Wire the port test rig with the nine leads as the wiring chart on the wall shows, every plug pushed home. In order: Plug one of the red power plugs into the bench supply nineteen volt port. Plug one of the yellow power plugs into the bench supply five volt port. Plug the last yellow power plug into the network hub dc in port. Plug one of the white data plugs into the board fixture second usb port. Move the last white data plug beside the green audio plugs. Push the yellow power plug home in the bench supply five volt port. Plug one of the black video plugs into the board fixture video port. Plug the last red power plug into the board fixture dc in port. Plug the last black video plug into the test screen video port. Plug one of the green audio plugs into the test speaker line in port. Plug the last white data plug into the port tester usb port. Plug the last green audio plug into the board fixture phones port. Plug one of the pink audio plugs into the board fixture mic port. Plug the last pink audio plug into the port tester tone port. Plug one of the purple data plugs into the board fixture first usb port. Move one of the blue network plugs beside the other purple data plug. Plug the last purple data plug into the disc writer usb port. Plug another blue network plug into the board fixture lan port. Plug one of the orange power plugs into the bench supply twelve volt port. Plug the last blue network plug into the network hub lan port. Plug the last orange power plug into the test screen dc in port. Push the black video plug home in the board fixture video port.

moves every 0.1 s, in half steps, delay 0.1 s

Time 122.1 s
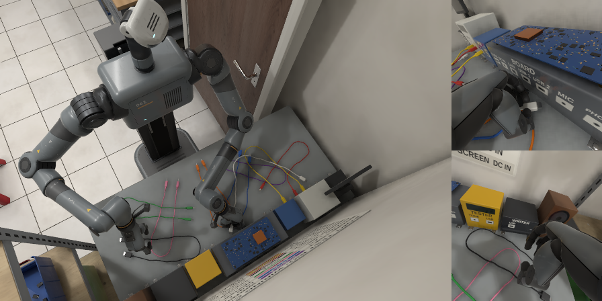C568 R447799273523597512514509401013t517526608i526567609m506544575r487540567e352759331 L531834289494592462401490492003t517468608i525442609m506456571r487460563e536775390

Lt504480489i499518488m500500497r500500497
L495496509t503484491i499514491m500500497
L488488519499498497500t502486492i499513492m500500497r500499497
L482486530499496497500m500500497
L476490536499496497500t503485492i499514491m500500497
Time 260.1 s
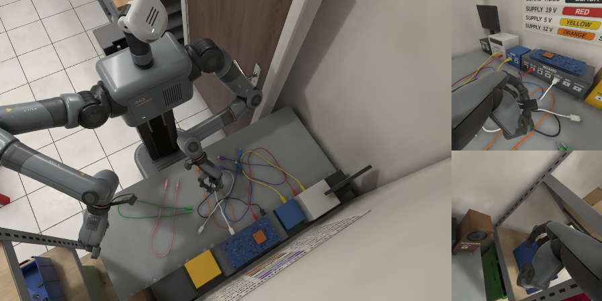C568 R418750266481595474481470407016t517524608i526569609m506544575r487540567e353682332 L506806324490580441401494509006t517469607i525440610m506455564r486457557e546774419

hold
hold
Le496504505
L500500500e474522522
Le449540538
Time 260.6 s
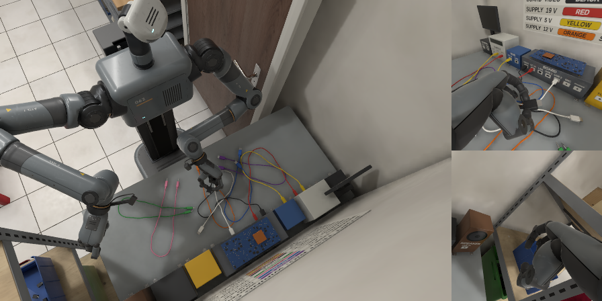C568 R418750266481595474481470407016t517524608i526569609m506544575r487540567e353682332 L506806324490580441401494509006t517469607i525440610m506455564r486457557e545775420

Le435546546
Le427544545
Le421540543
Le418534539
Le414528535
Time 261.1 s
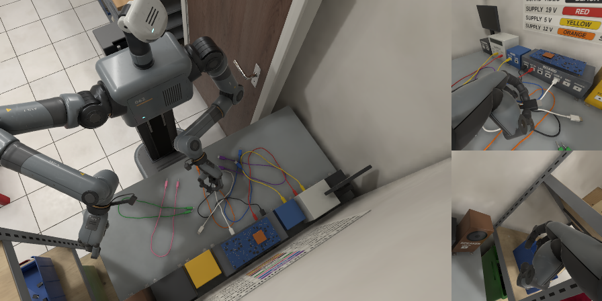C568 R418750266481595474481470407016t517524608i526569609m506544575r487540567e353682332 L506806324490580442401494509006t517469607i525440610m506455564r486457557e528786431

Le410522534
Le433512523
hold
hold
Lt506474485
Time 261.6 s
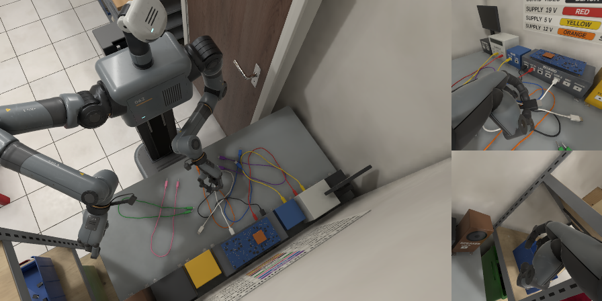C568 R418750266481595474481470407016t517524608i526569609m506544575r487540567e353682332 L506806324490580441401494508006t517469607i525440610m506455564r486457557e510790437

L500500500
L499500502
L512504509502492501500
L530506518502484501500
L543510527504476500500
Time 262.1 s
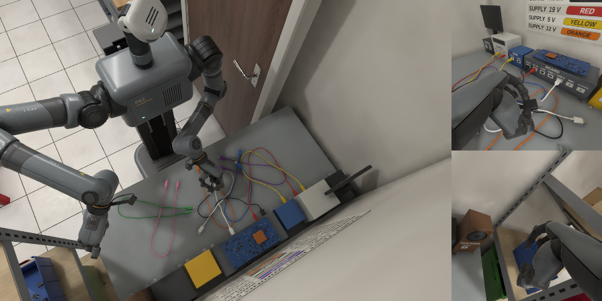C568 R418750266481595474481470407016t517524608i526569609m506544575r487540567e353682332 L508807326492581441400494504006t517469608i525440610m506455564r486457557e509791438

L552512533504470500500
L560514538506466500500
L567518543506460500500e490502505
L576520547509456499500e491502501
L584520550508454501500e487502495
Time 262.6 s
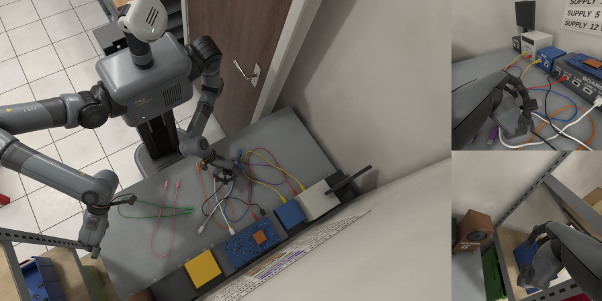C568 R418751266481595474481470407016t517524608i526569609m506544575r487540567e353682332 L525811336510584446404494472006t517469608i525440610m506455564r486457557e506791441

L586518550507454503500e490502494
L589516552507456503500e497502492
L593512549506462500500e504500495
L593510547504468500500e510500495
L593510547504470501500e515498495
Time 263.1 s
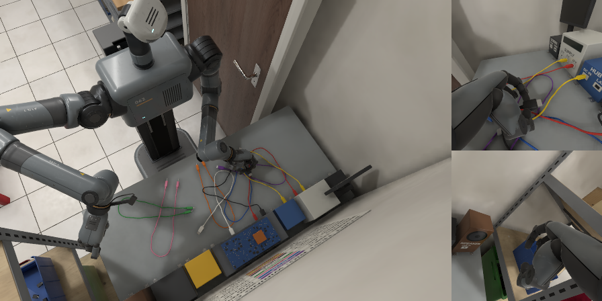C568 R418750266481595474481470407016t517524608i526569609m506544575r487540567e353682332 L550816351528587460422496437006t517469608i525440610m506455564r486457557e504791440

L593508547504472501500e517498494
L595506548504472501500e521498491
L596506546504474501500e527498487
L598508536504480501500i498526477e536496484
L603508527503486503500e544494481
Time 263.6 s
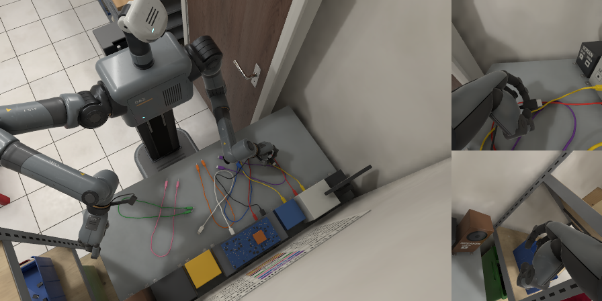C568 R418750266481595474481470407016t517524608i526569609m506544575r487540567e353682332 L577818364535589471441496419006t517469608i525440610m506455564r486457557e510790438

L606508515503492503500e549490478
L608508509e554486476
L608508503504502501500e557484475
L606508498504504501500e560480472
L598508486503510503500
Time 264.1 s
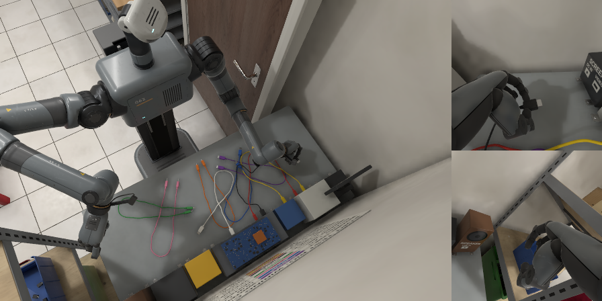C568 R418751266481595474481470407016t517524608i526569609m506544575r487540567e353682332 L606821367533591475445497417006t517469608i525440610m506455564r486457557e524787431

L587510476503516503500
L569510465504522501500
L555510457504524501500
L544508459504522501500
L533506465502520501500
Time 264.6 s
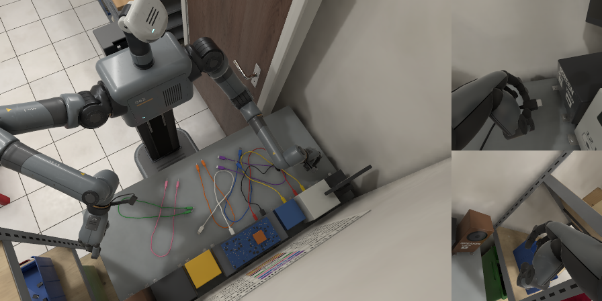C568 R418750266481595474481470407016t517524608i526569609m506544575r487540567e353682332 L626825359526593473432498427006t517469608i525440610m506455564r486457557e537781422

L519504479500512500500
Lt507474486
hold
hold
hold
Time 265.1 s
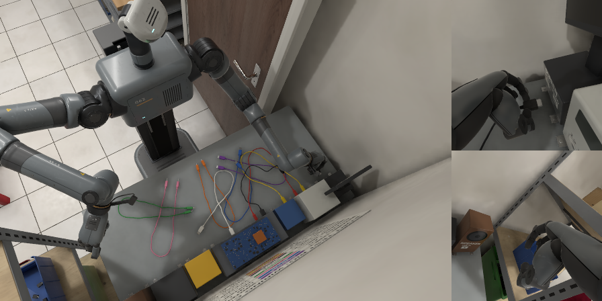C568 R418750266481595474481470407016t517524608i526569609m506544575r487540567e353682332 L630825355523593472427498432006t517469608i525440610m506455564r486457557e540778419

hold
L499500497
hold
L498500499
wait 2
L505504491500502500500
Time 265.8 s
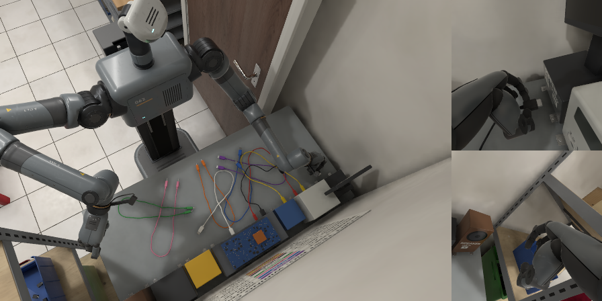C568 R418750266481595474481470407016t517524608i526569609m506544575r487540567e353682332 L629826355523593472427498432006t517470608i525440610m506455564r486457557e540778419

L512506485
L513504484499502502500
L510502485499504502500
L509500488
L506498490498502499500
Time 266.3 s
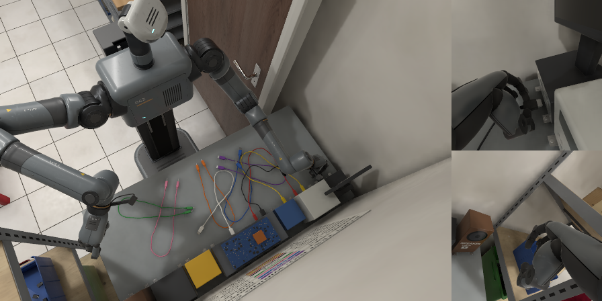C568 R418751266481595474481470407016t517524608i526569609m506544575r487540567e353682332 L632827351522593471425497434006t517470608i525440610m506455564r486457557e542777415

L505500491
L505500491
L506498490
L504500489
hold
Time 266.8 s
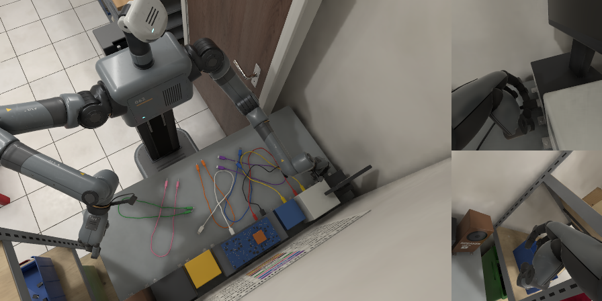C568 R418750266481595474481470407016t517524608i526569609m506544575r487540567e353682332 L633827349522593471425497434006t517470608i525440609m506455564r486457557e543775412

L503498493
L504500491
hold
hold
R501502498
L502498490500498500500
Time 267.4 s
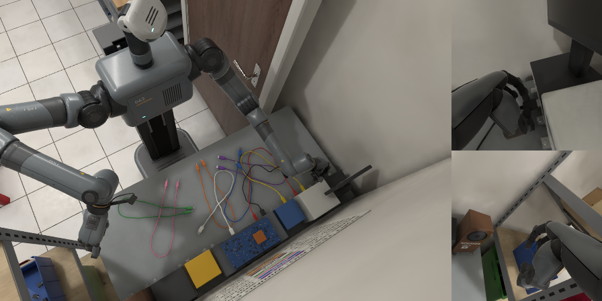C568 R418750267481595474481470407016t517524608i526569609m506544575r487540567e353682332 L633827349522593470425497434006t517470608i525440609m506455564r486457557e543775412

R501500498 L504498484500488500500
L506500479500482500500
L507500477501484498500
L510500474499488497500
L512498470498494499500t506474484i498526480
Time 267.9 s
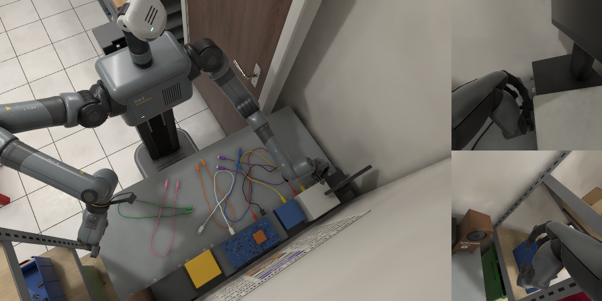C568 R417750267481595473481470407016t517524608i526569609m506544575r487540567e353682332 L633827348525593474433497426006t515469607i525440609m506455564r486457557e543773406

L513498473
L509498478
hold
L503500482
hold
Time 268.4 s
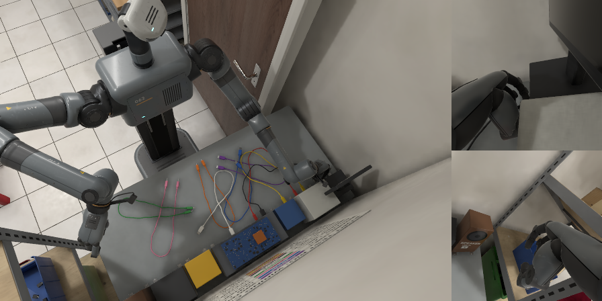C568 R418750267481594473481470407016t517524608i526569609m506544575r487540567e353682332 L635827346526593474435497424004t510468606i525439610m506455564r486457557e544771403

L502500484t507484493i499518489
L502500488t501497499i500504499
L501500492t500501500i500499500
L500498496t500502500
R501502496 L497500507499502502500t500503500i500498499
L491504518499508504500t500504500i500499499e500512532
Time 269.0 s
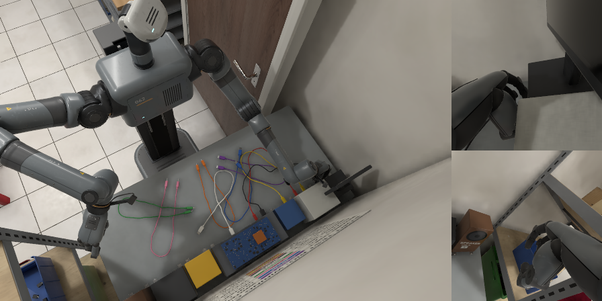C568 R418750267481595474481470407016t517524608i526569609m506544575r487540567e353682332 L635826345526593473435497424005t510468606i525437610m506455564r486457557e544772403

R502498501 L488506525497512507500t502505501i500496499m500501503r500501503e498516544
L487506529495512507500t505504501m500501507r500502506e495518547
L490504526496510505500t505503501i500497499m500502507r500502507e494516538
L495502513499506504500t505501501i500499500m500501507r500501506
Li500501500m500500505r500500504
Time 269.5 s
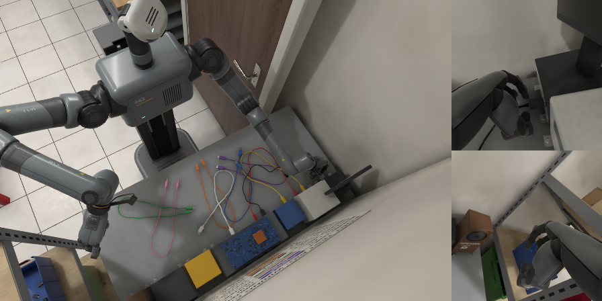C568 R418750266481594474481470407016t517524608i526569609m506544575r487540567e353683332 L632828351519593469428491431013t514474607i526433609m506456569r487459562e543776413

R498502499 L499500497i500501500r500500503
hold
L499500497
hold
hold
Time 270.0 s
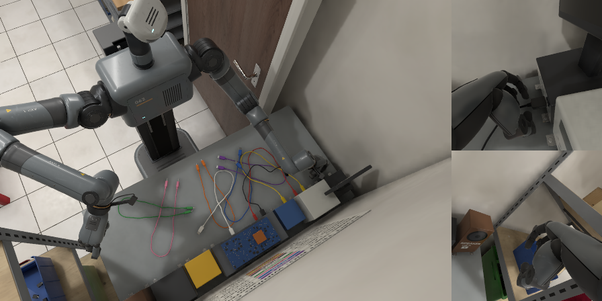C568 R418751266481595474481470407016t517524608i526569609m506544575r487540567e353682332 L632828351518593468428490431013t517474608i526433609m506456574r487460566e542776414

R512514509501498496500t500504500i500495500 L497480501
R527528519505496493500t500503499i500496498 L493458502
R537538525505494491500t501512496i499488494m500500498r500501498 L486444503500498500500
R544546530506492490500t500502500i500498500m500500501r500501500 L476438501500496500500
R551552535508490486500t501505498i500494498m500500499r500500499 L464432499500494500500
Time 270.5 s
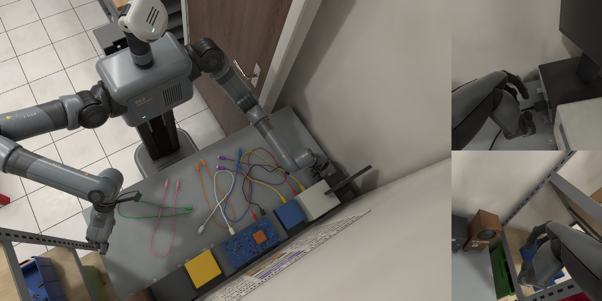C568 R424756270486596476482473405009t518528606i526563607m506544574r487540566e352690327 L630820352518593468428490431013t517474608i526433609m506456574r487460567e542776416

R558558539508488486500t499495502i500504503m500500501r500500501 L455426495500492500500
R563562543509488487500t499497502 L448426495500490500500e494504498
R565564542510488485500t499497502r500500501 L448428495500490500500e498502495
R565564542512488485500 L453434495500492500500
R565564542512488485500 L457442494500492500500
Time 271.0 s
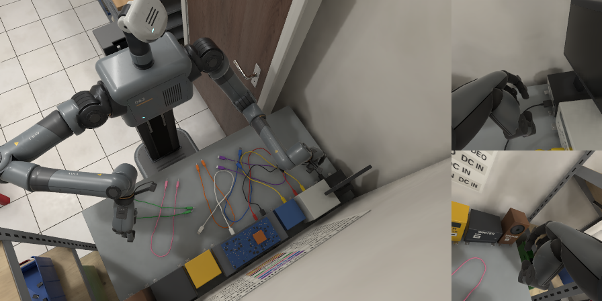C568 R440772281501599483490483402009t517528608i525564609m506544575r487541567e353717316 L618800351522593469434491426013t517474608i526433609m506456574r487460567e540778416

R565562542512488485500 L464452494500494500500
R563564542512488485500 L470462495502496501500
R563562542512488485500e529574498 L482478497502496501500
R561560541512490485500
R554556538511490487500
